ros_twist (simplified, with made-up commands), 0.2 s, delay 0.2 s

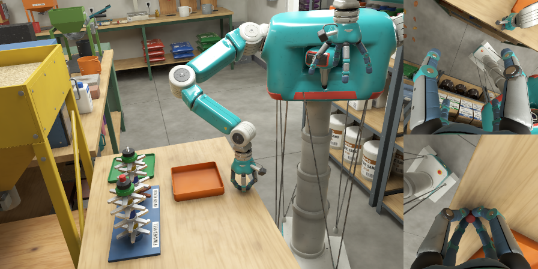R 358 -289 863, 1 -1 -100, 7 -100 1, 11, tips 0 -13 123, 12 0 123, 0 12 123, -13 0 123. L 419 -18 1305, 0 0 -100, 0 -100 0, 126, tips 0 73 123, 73 0 123, 0 -73 123, -73 0 123. Base. Camera 1358 -209 1597, -87 -19 -46, -17 98 -8

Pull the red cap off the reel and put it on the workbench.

right_twist: {linear: {x: 0.000, y: 0.000, z: 0.000}, angular: {x: 0.00, y: 0.00, z: 0.00}}
right_gripper: {position: 0.014}
right_thumb: {thumb_x: 0.000, thumb_y: -0.036, thumb_z: 0.013}
right_index: {index_x: 0.046, index_y: 0.005, index_z: 0.020}
right_middle: {middle_x: 0.003, middle_y: 0.044, middle_z: 0.018}
right_ring: {ring_x: -0.046, ring_y: 0.005, ring_z: 0.020}
left_twist: {linear: {x: 0.000, y: 0.000, z: 0.000}, angular: {x: 0.00, y: 0.00, z: 0.00}}
left_gripper: {position: 0.126}
left_thumb: {thumb_x: 0.000, thumb_y: 0.000, thumb_z: 0.000}
left_index: {index_x: 0.000, index_y: 0.000, index_z: 0.000}
left_middle: {middle_x: 0.000, middle_y: 0.000, middle_z: 0.000}
left_ring: {ring_x: 0.000, ring_y: 0.000, ring_z: 0.000}
cmd_vel: {linear: {x: 0.000, y: 0.000}, angular: {z: 0.00}}
